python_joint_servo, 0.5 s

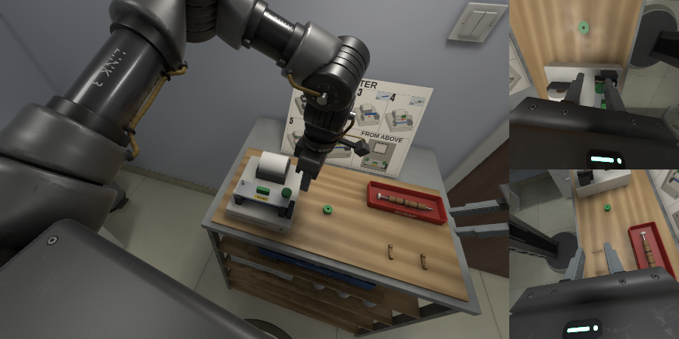R joints 103 57 -108 103 -48 38 -128, 498 -247 200, -9 70 -71, 99 13 0, 36. L joints 116 6 -118 102 -61 20 -89, 494 65 169, 0 0 -100, -100 7 0, 37. Torso joints 732. Base. Camera 121 34 605, 60 29 -75, 44 -90 0
right.servo_j([1.805, 0.992, -1.886, 1.806, -0.832, 0.667, -2.235])
right.gripper.move(0.036)
left.servo_j([2.018, 0.108, -2.057, 1.789, -1.057, 0.343, -1.547])
left.gripper.move(0.037)
torso.move(0.732)
base.move(0.000, 0.000, 0.000)

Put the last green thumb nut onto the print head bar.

left.servo_j([1.911, -0.003, -1.939, 1.551, -1.213, 0.347, -0.680])
